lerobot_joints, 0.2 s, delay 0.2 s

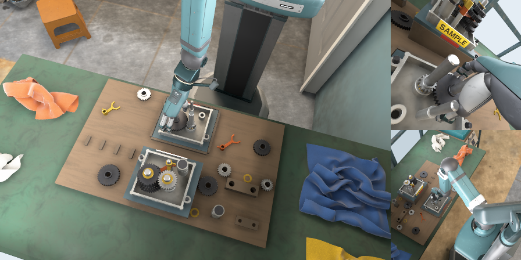R joints 15 55 121 -33 0, 522 -106 70, 0 0 -100, 97 -26 0, 83, tips 15 -2 124, 24 95 125, 6 96 125. Torso joints 781. Base. Camera 864 81 858, -38 -13 -92, -38 93 3
{"j1.pos": 14.7, "j2.pos": 54.9, "j3.pos": 121.4, "j4.pos": -33.4, "j5.pos": 0.1, "grip.pos": 86, "thumb_x.pos": 15.1, "thumb_y.pos": -2.2, "thumb_z.pos": 124.3, "index_x.pos": 24.0, "index_y.pos": 95.4, "index_z.pos": 125.5, "middle_x.pos": 6.4, "middle_y.pos": 96.2, "middle_z.pos": 125.1, "t1.pos": 781.3, "forward.pos": 0.0, "left.pos": 0.0, "turn_left.pos": 0.0}

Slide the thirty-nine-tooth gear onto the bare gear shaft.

{"j1.pos": 14.7, "j2.pos": 52.9, "j3.pos": 122.4, "j4.pos": -32.5, "j5.pos": 0.1, "grip.pos": 85, "thumb_x.pos": 15.2, "thumb_y.pos": -1.5, "thumb_z.pos": 124.4, "index_x.pos": 23.9, "index_y.pos": 95.9, "index_z.pos": 125.4, "middle_x.pos": 6.4, "middle_y.pos": 95.2, "middle_z.pos": 125.1, "t1.pos": 781.3, "forward.pos": 0.0, "left.pos": 0.0, "turn_left.pos": 0.0}
